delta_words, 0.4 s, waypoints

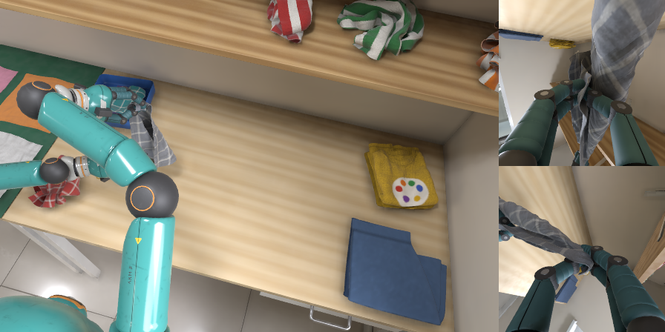R -238 671 587, 60 61 51, 36 -78 51, 0, tips 0 -1 144, 12 4 148, -12 3 147. L -267 874 572, 95 10 31, -31 0 95, 0, tips 0 5 145, 12 -3 146, -12 -2 147. Base. Camera 1842, 5 84 53, 100 -6 0

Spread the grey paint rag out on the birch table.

R right 0 tipaway 0t500527481i500475483m500476486 L away 1 tipaway 0 open 1t500471481i500524486m500524486
